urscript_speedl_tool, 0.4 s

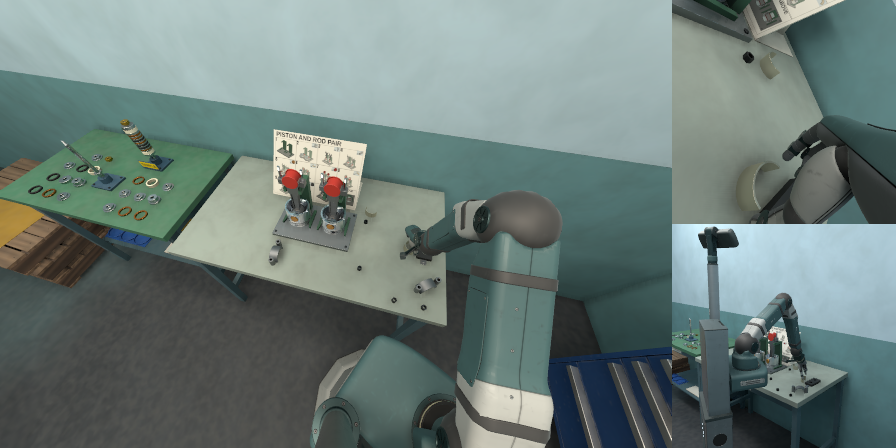R 309 794 456, 24 97 3, -13 0 99, 47, tips 16 4 124, 15 89 126, 6 43 74. Base. Head 40 55. Camera 841, 0 82 57, 100 0 0

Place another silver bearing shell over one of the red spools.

speedl(in_tool([0.009, 0.001, 0.028, 0.00, 0.00, 0.00]), a=5)
rq_move(133)
set_thumb([0.001, 0.008, 0.000])
set_index([0.000, -0.005, 0.000])
set_middle([0.000, 0.000, 0.000])
set_base([0.000, 0.000, 0.000])
set_head([0.00, 0.00])
